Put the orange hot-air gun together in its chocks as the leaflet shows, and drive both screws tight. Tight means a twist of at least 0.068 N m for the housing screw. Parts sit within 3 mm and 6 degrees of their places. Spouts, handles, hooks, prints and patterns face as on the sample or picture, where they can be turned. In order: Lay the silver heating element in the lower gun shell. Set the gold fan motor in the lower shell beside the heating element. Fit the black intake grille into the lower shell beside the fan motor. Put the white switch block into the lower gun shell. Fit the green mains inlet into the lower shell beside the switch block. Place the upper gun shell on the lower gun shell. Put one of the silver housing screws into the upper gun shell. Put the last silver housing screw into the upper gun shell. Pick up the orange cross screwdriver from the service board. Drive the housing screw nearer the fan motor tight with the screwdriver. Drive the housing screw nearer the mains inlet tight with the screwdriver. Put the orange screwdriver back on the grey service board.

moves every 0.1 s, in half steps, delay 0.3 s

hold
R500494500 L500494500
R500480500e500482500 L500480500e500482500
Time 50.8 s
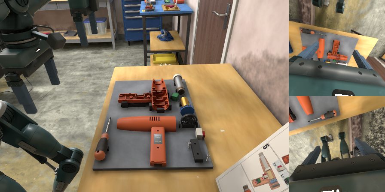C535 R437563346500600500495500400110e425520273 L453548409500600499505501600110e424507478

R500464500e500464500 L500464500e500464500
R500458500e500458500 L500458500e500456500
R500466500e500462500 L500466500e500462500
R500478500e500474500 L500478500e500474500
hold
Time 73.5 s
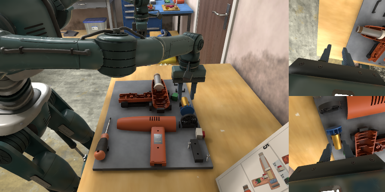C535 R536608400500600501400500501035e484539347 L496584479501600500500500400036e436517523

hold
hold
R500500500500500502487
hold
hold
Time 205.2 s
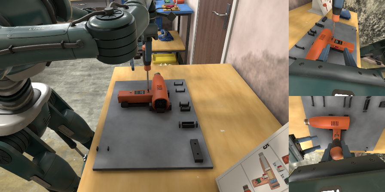C535 R500570413499600500517500401028e485527341 L493591436512544411401502487044e422556523

R500508500500598502500
R500508500500598500500
R500508500500598500500
R500508500500598500500
R500508500500600500500e500512496
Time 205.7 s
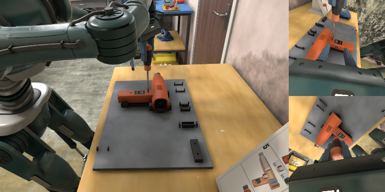C535 R500570413499600501426500433028e485527340 L493591436512544411401502488044e422556523

R500508500500602500500
R500508500500600502500
R500508500500594502500
R500508500500560500500
R498508500500526500500
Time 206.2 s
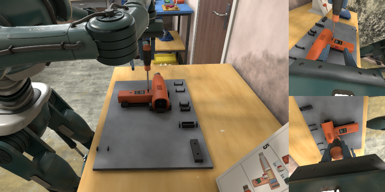C535 R500570413500600501400500508028e485528340 L493591436512544411401502487044e422556523

hold
R500508500502508502500
hold
R500508500
R500508500500512502500
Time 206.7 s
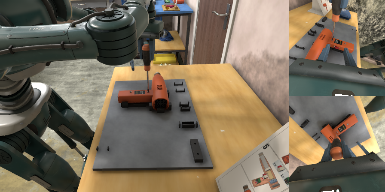C535 R500570413501600501409501541028e485528340 L493591436512544411401502487044e422556523

R500508500500548502500
R500508500500588502500
R500508500500606502500
R500508502502610500500
R500508502502610500500
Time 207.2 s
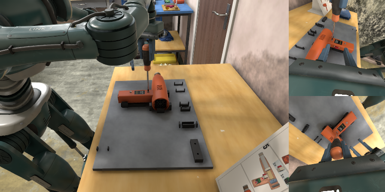C535 R500570413501600500420500559028e485528340 L493591436512544411401502487044e422556523

R500508502502614500500
R500508502502614500500
R500508502502612500500
R500508502502614500500
R502508502502616500500
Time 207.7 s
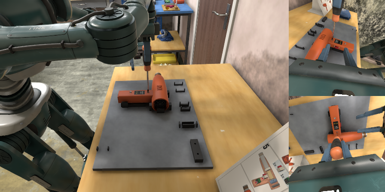C535 R500570413501600499503501600028e485527341 L493591436512544411401502487044e422556523

R502508502502614500500
R502508500502608500500
R500508500502574500500
hold
R502508500502518500500
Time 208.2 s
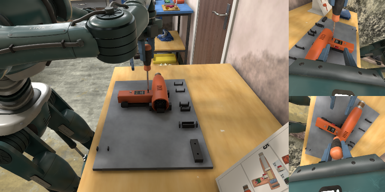C535 R500570413500600498583501555028e485527341 L493591436512544411401502487044e422556523

hold
hold
R502508500502500502500
R502508500502488502500
R502506500500488500500
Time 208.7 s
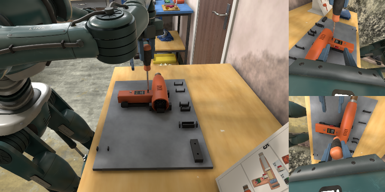C535 R500570413500600499592500539028e485527341 L493591436512544411401502487044e422556523

R500502502500494500500
R500494500500496500500
R500486500502492500500
R498480500502476500500
R496480500500456500500e500484502
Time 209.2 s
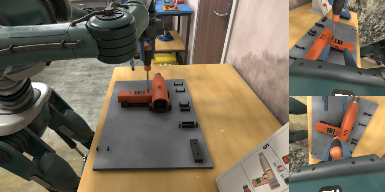C535 R500570413500600499589501546028e485527341 L493591436512544411401502487044e422556523

R494486500500434500500e498476500 Le498504500
R492490500500416502500
R492494500500406502500
R492494500500400502500
R490496500500396500500
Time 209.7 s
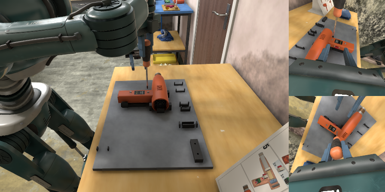C535 R499566413500600499562501578028e485523340 L493591436512544411401502487044e422556523

R488496500500396500500
R488496500500396502500
R488496500500396502500
R488496500500398502500e500492498
R488498500500398502500e498480494
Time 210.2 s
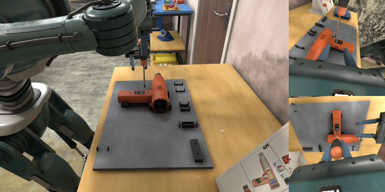C535 R496565413500600499471501596028e485523340 L493591436512544411401502487044e422557523

R486498500502396502500
R486496500502396502500
R486496500500396502500
R486498500500396500500
R486498500500398500500
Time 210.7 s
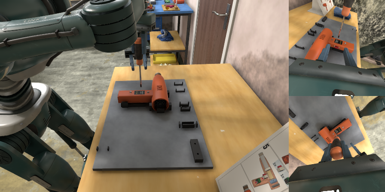C535 R493564413499600500404499529028e485521339 L493591436512544411401502487044e422557523

R486498500500396502500
R486498500500396502500e498484494
R486498500500398502500e498482496
R488498500500398502500e500498500
R488500500502396502500e500504498
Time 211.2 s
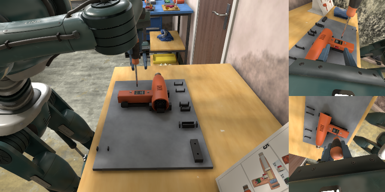C535 R489563413499600499423499436028e485522339 L493591436512544411401502487044e422557523

R488500500502396502500e500504498
R488500500500396500500e502512502
R488500500500396500500e502512504
R490502500500396502500e500502500
R492502500500400502500e498484500
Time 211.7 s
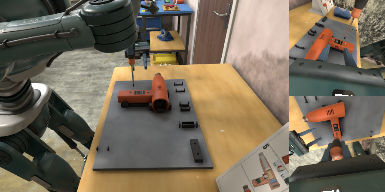C535 R485563413499600500510500400028e484520339 L493591436512544411401502488044e422557523

R494502500500402500500e498484498
R494506500500418500500
R494510500500436500500
R496508500500458502500
R498506500500476502500
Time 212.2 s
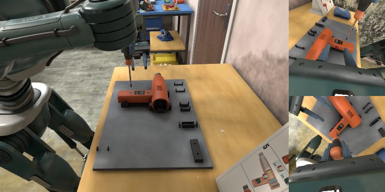C535 R483564413499600499587500450028e484520339 L493591436512544411401502487044e422557523

R498504500
hold
R500500500
hold
hold
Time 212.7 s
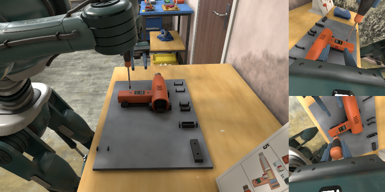C535 R482566413499600499597501476028e485522339 L493591436512544411401502487044e422557523

R500502500502500498500
R500506500
R500512500
R500514500
R500514500
R500512500
R500510500
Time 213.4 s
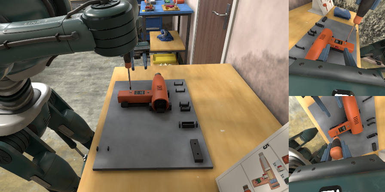C535 R482568413500600500597500476028e485523338 L493591436512544411401502487044e422557523

R500508500500506500500
R500506500500542500500
R500506500502582500500
R500506500502600500500
R500506500500602500500
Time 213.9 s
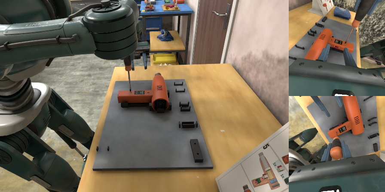C535 R482570413500600500597500474028e485524338 L493591436512544411401502487044e422557523

R500506502500604500500
R500506500500604500500
R500506500502604500500
R502506500502604500500
R502506502502602500500
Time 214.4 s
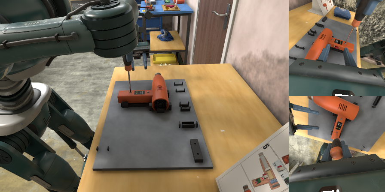C535 R482570413500600500542500409028e485523338 L493591436512544411401502487044e422557523

R502506502502604500500
R500506502502604500500
R500506502502604500500e498486496
R502506502502602500500
R502506500502604500500
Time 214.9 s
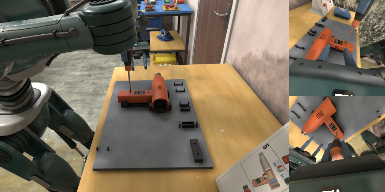C535 R482570412500600501449500414028e485521337 L493591436512544411401502488044e422557523

R502506500502604498500
R500506502502602498500
R502506502500604500500
R502506502502604500500
R502506500502604498500
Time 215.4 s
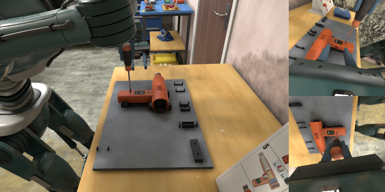C535 R482570412500600501400500494028e484517337 L493591436512544411401502487044e422557523

R502506500502604498500
R502506500500604498500
R502506500500604498500
R502506500500604498500
R502506500500604498500
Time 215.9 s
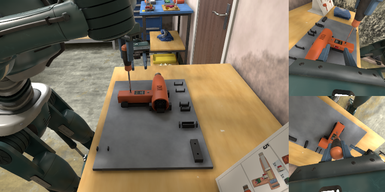C535 R482570412500600501439500579028e484515337 L493591436512544411401502487044e422557523

R502506500500604500500
R502506500500604500500
R502506500500604498500
R500506500500598498500
R502506500500562498500
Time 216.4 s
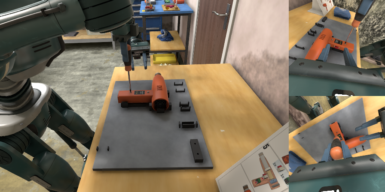C535 R482570413500600500531500595028e483511338 L493591436512544411401502487044e422557523

R502506500
hold
hold
R502500500
R502494500500494500500
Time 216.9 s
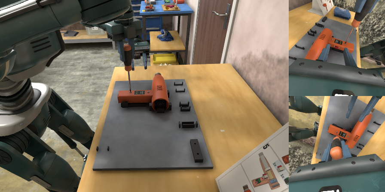C535 R482570413500600500583500556028e482508338 L493591436512544411401502487044e422557523

R502492500500456498500
R500494500500414498500
R498498500500396500500
R500500500500394500500
R500500500500392500500
R500498500500392500500
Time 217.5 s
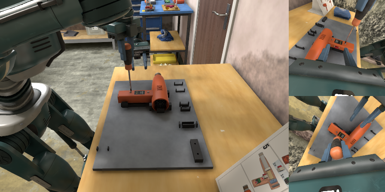C535 R482569413501600500560499580028e482509338 L493591436512544411401502487044e422557523

R500498500500392500500
R500500500500392498500
R500500500500394498500
R500500500500392500500
R500500500500392500500
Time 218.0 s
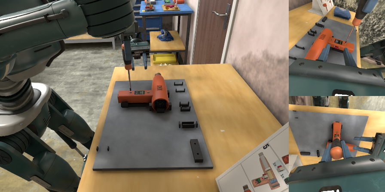C535 R482568412500600501462499593028e483514337 L493591436512544411401502487044e422557523

R500500502500392500500
R500500502500392500500
R500500500500392500500
R500500500500392498500
R500500500500392498500
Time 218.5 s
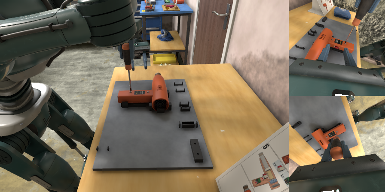C535 R482569413500600502401500517028e484518337 L493591436512544411401502487044e422557523

R498500500498392500500
R500500500498394500500
R500500500500392500500
R500500500500392500500
R500500500500392500500
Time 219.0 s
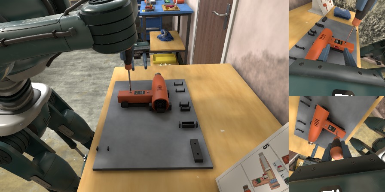C535 R482569413500600501434501425028e485521337 L493591436512544411401502487044e422557523

R500498500500392500500
R500500500500392500500
R500502500500400500500
R498508500500438500500
R498512500
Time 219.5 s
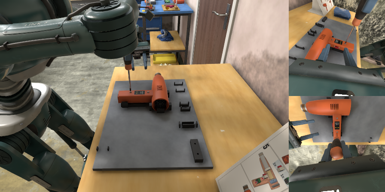C535 R482569413499600501531501405028e485523338 L493591436512544411401502487044e422557523

R500510500500496498500
hold
hold
R502510500500548500500
R500510500500592500500
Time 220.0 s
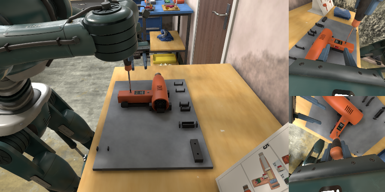C535 R482570412500600500572500430028e485525338 L493591436512544411401502488044e422557523

R500508500502608500500
R500508500502610500500e500492494
R502508502502608502500e500492496
R502508502502608500500e500496496
R500508502502610500500e500498494
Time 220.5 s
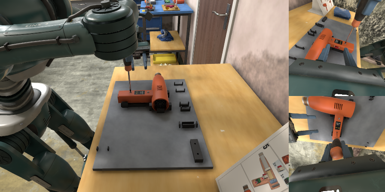C535 R482570412500600501526501403028e485524338 L493591436512544411401502487044e422557523

R500508502502610500500e498492496
R502508500502610500500e498492496
R502508500502610500500
R502508500502610500500
R500508502502610500500
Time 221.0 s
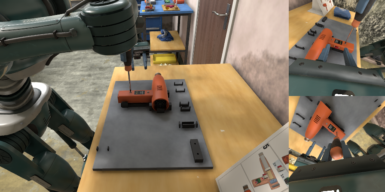C535 R482570413500600501431500427028e485521338 L493591436512544411401502487044e422557523

R500508502500612500500
R502508502500612498500
R502508500502610498500
R502508500502608498500
R502508500502610500500
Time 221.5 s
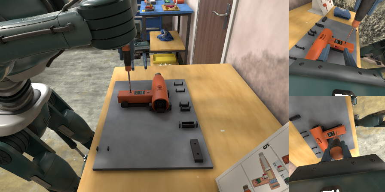C535 R482570413500600501402500521028e484519337 L493591436512544411401502487044e422557523

R502508500500610500500
R502508500500610498500
R502508500500608498500
R502508500500610500500
R502508500500612500500
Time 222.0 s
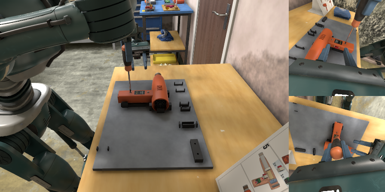C535 R482570413500600500468500595028e484516337 L493591436512544411401502487044e422557523

R500508500500610498500
R500508500500602498500
R502508500500566500500
hold
hold
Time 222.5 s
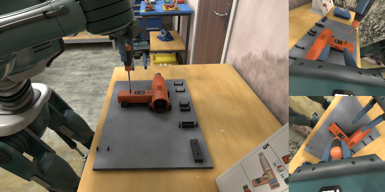C535 R482570413500600500571500570028e483511338 L493591436512544411401502488044e422557523

hold
R500500498
R500494498500494498500
R500492500500456498500
R500494500500416500500
R500498500500398500500
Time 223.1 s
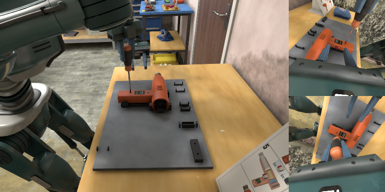C535 R482570413500600500583500556028e483511338 L493591436512544411401502487044e422557523

R502500500500394500500
R500500500500392500500
R500500502500392498500
R500500500500392498500
R500500500500394500500
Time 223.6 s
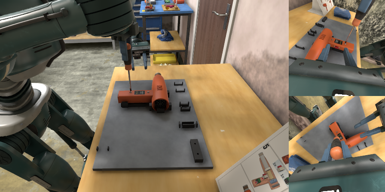C535 R482569412500600500524500597028e483513337 L493591436512544411401502487044e422557523

R500500500500394500500
R500500500500392500500
R500498500500392500500
R500498500500392500500
R500500500500392500500
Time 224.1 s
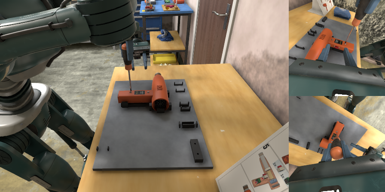C535 R482569413501600501429500571028e484517337 L493591436512544411401502487044e422557523

R500500500500392498500
R500500500500392498500
R500500500498394500500
R500500500498392500500
R498500502500394500500
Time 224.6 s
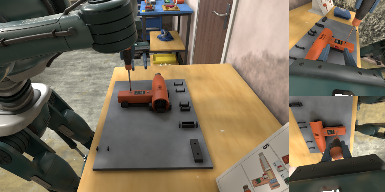C535 R482569413500600502403501475028e485521337 L493591436512544411401502487044e422557523

R498500500500392500500
R500500500500392500500
R500500500500392500500
R500500500500392500500
R500500500500392500500
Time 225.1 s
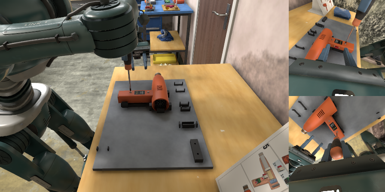C535 R482569413500600501470501405028e485523338 L493591436512544411401502487044e422557523

R500500500500400500500
R500508500500436500500
R500514500
R500510500
R500510500500500500500
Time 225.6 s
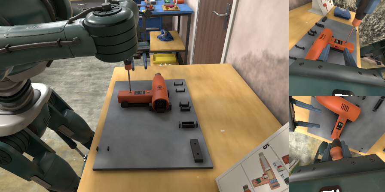C535 R482569413499600501565501424028e485525338 L493591436512544411401502487044e422557523

hold
hold
R500510500500548500500
R500510502500592500500
R500508500500608500500
R500508500502610500500
